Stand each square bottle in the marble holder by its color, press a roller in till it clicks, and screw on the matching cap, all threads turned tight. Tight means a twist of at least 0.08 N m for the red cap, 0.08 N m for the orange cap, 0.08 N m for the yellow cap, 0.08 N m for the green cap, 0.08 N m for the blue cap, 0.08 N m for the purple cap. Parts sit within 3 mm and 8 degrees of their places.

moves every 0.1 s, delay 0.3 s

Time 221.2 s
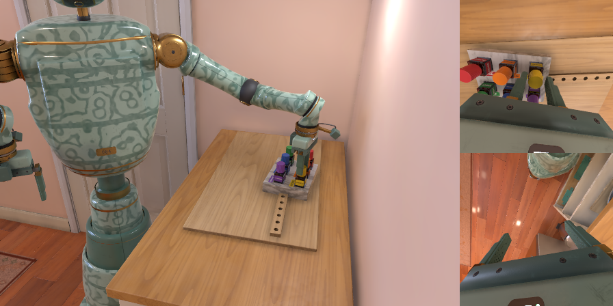C527 R370628430500600500594500535110e298564434 L559642497500600500470500404036e519594557

L499500500500440500500
L500499500500441499500
L500500501500441499500e503493503
L500499501500441500500
L500500500500440500500
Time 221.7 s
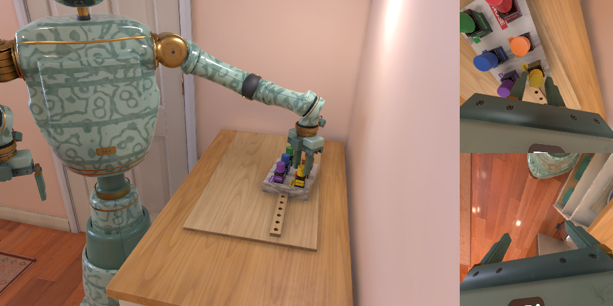C527 R370628430500600500594500535110e298564434 L559642497500600500571500430036e521589559

L500499500500440500500e504491501
L500499500500440500500
L499500500500441500500
L500499501500441499500e502492503
L500499501500445499487
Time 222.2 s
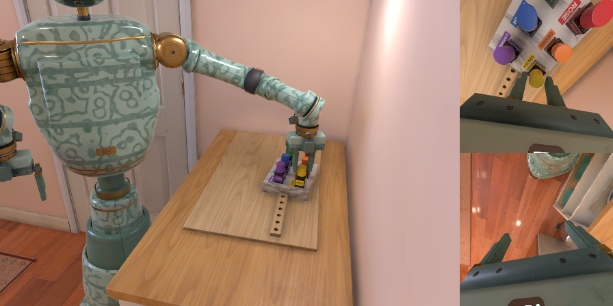C527 R370628430500600500594500535110e298564434 L559642497500600500598500520036e523586560

L500499500500464500500
hold
L499500500500498500500
L499500500500504500496
L500501500500524500500
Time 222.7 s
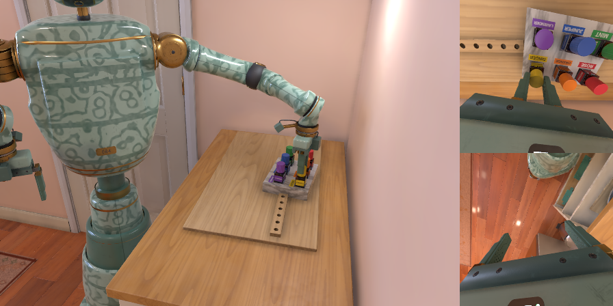C527 R370628430500600500594500535110e298564434 L559642497500600500541500591026e524581560

L500501500500545501500e497509499
L500501501500556501500
L499501501500558501500
L499501501500558500500e496510498
L499501500500558500500
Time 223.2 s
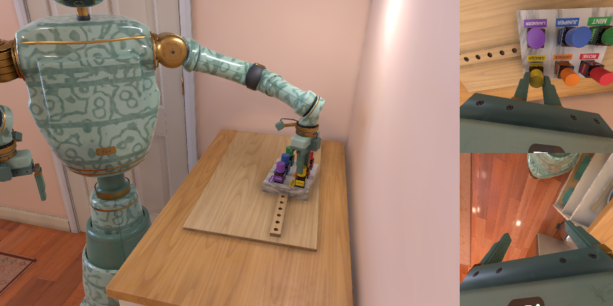C527 R370628430500600500594500535110e298564434 L559642497500600500575500567026e524584560

L500501500500558501500
L500501500500558501500e496510497
L499501500500558500500
L499501500500558500500
L500501500500558501500e496510497
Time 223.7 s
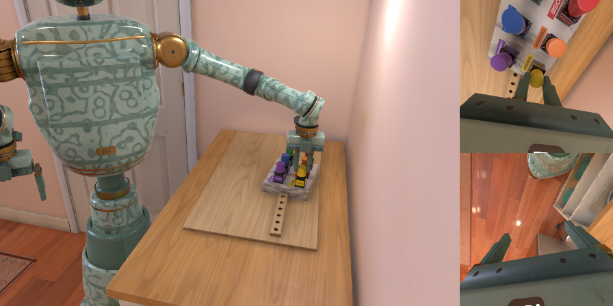C527 R370628430500600500594500535110e298564434 L559642497500600500598500478026e522587559

L500501500500558501500
L499501500500558501500
L499501500500558501500e495510496
L499501500500558501500
L499501500500558501500
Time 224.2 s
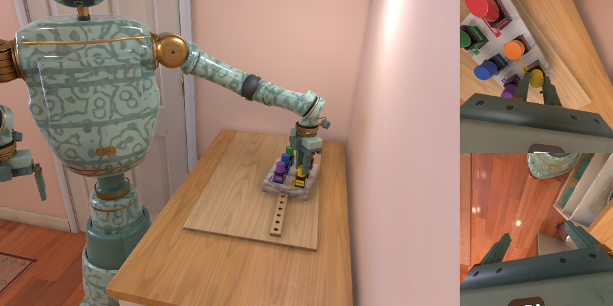C527 R370628430500600500594500535110e298564434 L559642497500600500528500404026e520592558

L500501500499558501500e495509497
L500501500499559501500
L500501499500558500500
L499501499500554500500e496508496
L499501499500536501500
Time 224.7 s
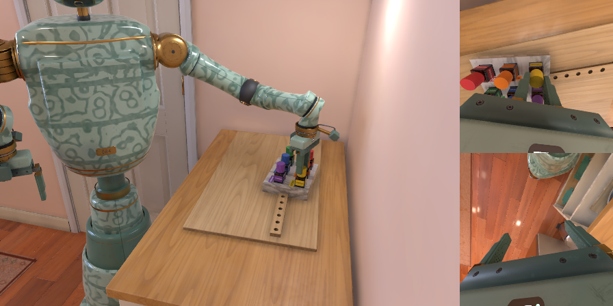C527 R370628430500600500594500535110e298564434 L559642497500600500423500436026e518597556

hold
hold
hold
L499501500499506500500
L499501500500511500500
